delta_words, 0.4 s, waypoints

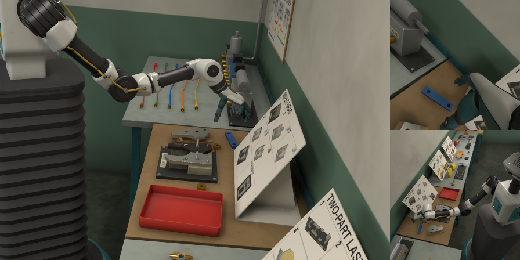R 192 664 1541, 2 100 0, 98 -2 18, 96, tips 15 -10 124, 23 102 126, 6 103 126, -10 40 66, -21 39 59. Base. Camera 764, 4 42 90, 100 -9 0

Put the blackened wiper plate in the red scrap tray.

R left 102 up 9 near 132 ccw 15 tipleft 1t500499500i501502499m500501500r500500500l500500500 B500500500
